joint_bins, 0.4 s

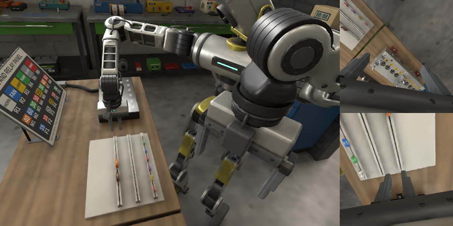R joints 99 66 -120 116 -96 69 -6, 371 -295 77, -1 -1 -100, 83 -55 0, 22. L joints 121 38 -99 85 -66 102 -132, 464 192 368, 0 0 -100, 0 100 0, 110. Torso joints 430. Base. Camera 695 229 634, -62 -48 -62, -65 75 8

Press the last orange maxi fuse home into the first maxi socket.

112 60 145 80 144 125 146 51 128 128 128 128 128 128 128 255 128 128 128 128
